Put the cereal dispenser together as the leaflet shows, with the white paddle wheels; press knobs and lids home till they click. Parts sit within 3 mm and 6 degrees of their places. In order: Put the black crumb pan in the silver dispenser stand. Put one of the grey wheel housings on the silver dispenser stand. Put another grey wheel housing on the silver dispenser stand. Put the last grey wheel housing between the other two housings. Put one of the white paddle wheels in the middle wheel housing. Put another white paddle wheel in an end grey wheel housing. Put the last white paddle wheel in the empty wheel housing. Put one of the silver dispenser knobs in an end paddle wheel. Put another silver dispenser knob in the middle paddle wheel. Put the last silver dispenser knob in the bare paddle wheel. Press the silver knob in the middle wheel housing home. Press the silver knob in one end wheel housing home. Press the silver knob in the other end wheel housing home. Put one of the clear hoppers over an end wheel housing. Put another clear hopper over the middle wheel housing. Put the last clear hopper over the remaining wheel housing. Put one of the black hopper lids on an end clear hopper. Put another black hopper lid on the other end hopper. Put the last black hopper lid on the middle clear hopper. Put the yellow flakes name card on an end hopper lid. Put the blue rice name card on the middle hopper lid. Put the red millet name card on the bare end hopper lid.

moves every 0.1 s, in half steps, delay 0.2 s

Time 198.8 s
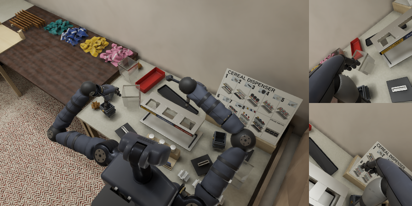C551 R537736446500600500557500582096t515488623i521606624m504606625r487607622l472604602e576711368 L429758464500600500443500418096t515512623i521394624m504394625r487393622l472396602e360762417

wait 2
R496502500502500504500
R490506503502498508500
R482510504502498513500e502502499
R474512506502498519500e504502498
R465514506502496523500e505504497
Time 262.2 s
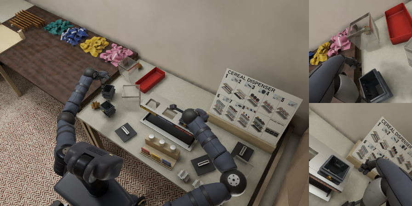C551 R540762424500600501560500580076t515501624i524592625m506592625r490540566l479539559e560719330 L404798534500600500470500405096t515509624i523398625m506398626r490460566l478461560e366766439

hold
hold
hold
L502516499t500495500i500505500m500503499
L502532499t500494500i500506500m500504499
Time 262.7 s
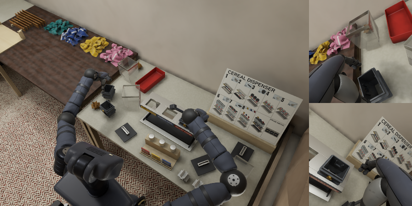C551 R540762424499600501560500580076t515501624i524592625m506592625r490540566l479539559e560719330 L404799534500600500471500404096t515509624i523398625m506398626r490460566l478461560e366766439

L502540499t500495500i500506500m500504500
L500536500t500495500i500506500m500506500
L500522500t500495500i500506500
L500508500t500495500i500506500m500505500
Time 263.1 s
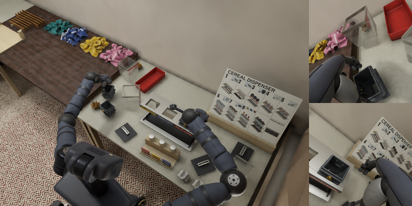C551 R540762424499600501560500580076t515501624i524592625m506592625r490540566l479539559e560719330 L404806534500600500471500404082t515502624i523406625m506403625r490460566l478461560e366769438

Lt500495500i500506500m500505500
Lt500495500i500506500m500505500
Lt500499500i500501500m500505500
Lm500505500
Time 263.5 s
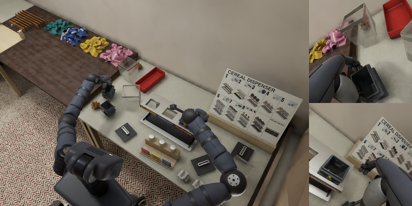C551 R540762424499600501560500580076t515501624i524592625m506592625r490540566l479539559e560719330 L404807534500600500471500404072t515498624i523412625m506410625r490460566l478461560e367769438

Lm500505500
Lt500499500m500501500
Lt500489501i500505501m500503500r500500499l501499499
Lt500480500i500509500m500507499r500500497l501500497
Lt501474499i499512500m500511499l501500497
Lt501476499r500500497l501500497
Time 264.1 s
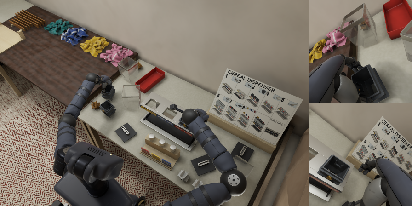C551 R540762424499600501560500580076t515501624i524592625m506592625r490540566l479539559e560719330 L404807534500600500471500404070t515497624i524412626m506412625r490460565l479461558e366769438

L500498500r500500497l501500497
L500488500r500500497
L500478500m500512498r500500497l500500498
L500470500
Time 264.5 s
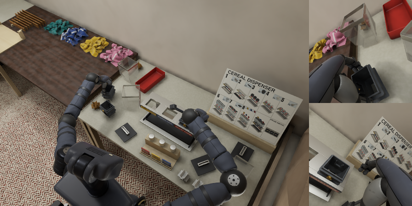C551 R540762424499600501560500580076t515501624i524592625m506592625r490540566l479539559e560719330 L404806534500600500471500404069t515496625i523413625m506412625r490460561l479461555e366769438

L499470498r500499497l500499498
L499480498
hold
Lr499499499l500499499
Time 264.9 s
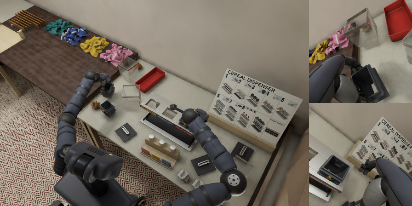C551 R540762424499600501560500580076t515501624i524592625m506592625r490540566l479539559e560719330 L404801533500600500471500404069t515496625i523413625m506412625r490460558l479460552e366767438

hold
L502498499
Lr500499499l500499499
L502498499
L502498499
Lr500498499
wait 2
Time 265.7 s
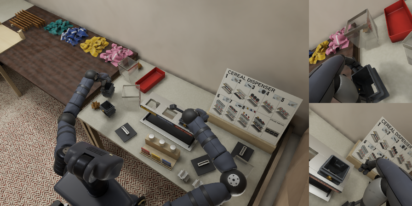C551 R540762424499600501560500580076t515501624i524592625m506592625r490540566l479539559e560719330 L404801533500600500471500404069t515496625i523413625m506412625r490457556l478458551e366767438

R499496498 L500494500
R500486500e498480501 L500484500e496484500
R500472500e498466501 L500470500e496468500
R499456498e498458501 L500456500e497460499
R499452498e498460501 L499452498e500460500
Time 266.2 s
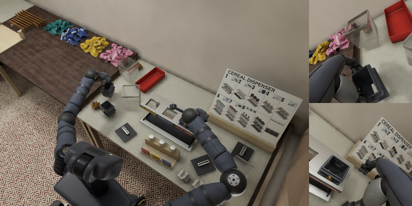C551 R540760424499600500560500580076t515501624i524592625m506592625r490540566l479539559e559716330 L405798534500600500471500404069t515496625i523413625m506412625r490457556l478458551e366764439

R502456499e499462503 L499456498e500462500
R500462500e501462502 L500460500e499462498
R500462500e501460502 L502462499e500462500
R500462500e501460502 L502460499e499462498
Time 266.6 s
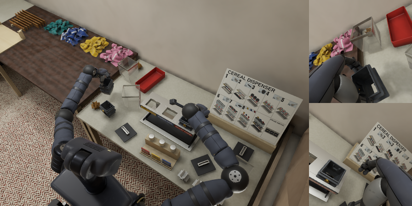C551 R540749424499600501560500580076t515501624i524592625m506592625r490540566l479539559e559707330 L404788533500600500471500404069t515496625i523413625m506412625r490457556l478458551e366755439

R501460497e500460500 L500460500e499462498
R501462497e500462500 L500462500e500462500
R500464500e501464502 L500464500e499464498
R500464500e499464503 L500462500e499462498
